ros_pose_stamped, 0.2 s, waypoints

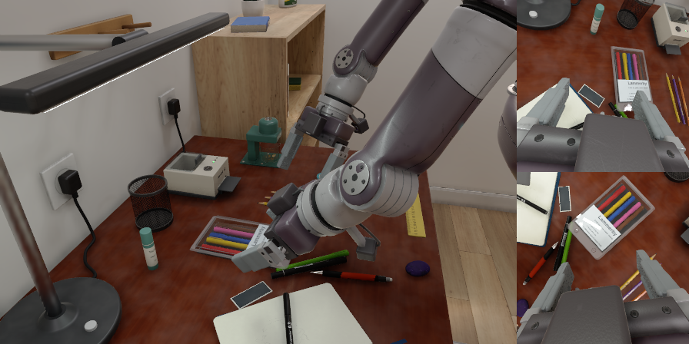R 501 39 136, 34 39 -85, 82 -56 7, 94. L 522 253 143, 68 -28 -68, -23 -96 16, 94. Camera 382 692 514, 27 -83 -49, -96 -29 -3
right_pose: {position: {x: 0.5012, y: 0.0388, z: 0.1361}, orientation: {x: -0.847, y: -0.457, z: -0.254, w: 0.096}}
right_gripper: {position: 0.0940}
left_pose: {position: {x: 0.5220, y: 0.2528, z: 0.1430}, orientation: {x: 0.912, y: -0.075, z: 0.385, w: 0.120}}
left_gripper: {position: 0.0939}

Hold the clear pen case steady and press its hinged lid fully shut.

finished: true
